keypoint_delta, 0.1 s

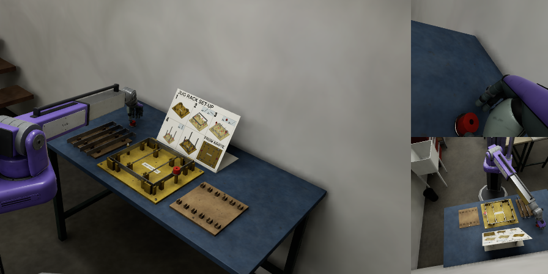R -322 1072 1982, 0 100 0, 16 0 99, 45, tips 15 18 122, 21 78 123, 4 78 123, -13 79 119, -28 80 107. Base. Camera 1105, 4 50 86, 100 -9 0

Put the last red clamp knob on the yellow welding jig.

R501523501501500510498500489t500506500i500495500m500494500r500495500l500495501 B500500500
